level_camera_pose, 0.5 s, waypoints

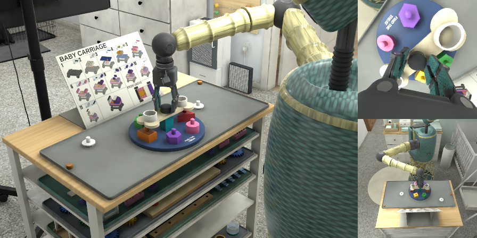R -60 750 1515, 0 100 0, -98 0 21, 49. Base. Camera 871, -1 47 88, 100 2 0
R485688629500600500402500521049 B500500500

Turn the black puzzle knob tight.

R485688629500600500432500427049
